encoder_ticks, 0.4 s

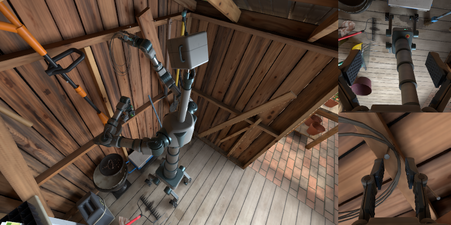R joints 118 5 -36 62 21 -77 -34, 601 -91 1865, 99 7 9, -5 -47 88, 34. L joints 85 32 -68 107 -89 109 -105, 440 108 1255, 0 0 -100, 0 -100 0, 96. Torso joints 558. Base. Camera -278 591 2241, 36 -57 -74, -81 -58 6
3388,2108,1643,2759,2285,1176,1662,34,3014,2409,1270,3269,1037,3289,852,96,558,0,0,2048

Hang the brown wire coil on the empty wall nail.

3359,2165,1649,2962,2308,1034,1708,55,3013,2409,1269,3269,1036,3289,852,96,559,0,0,2048
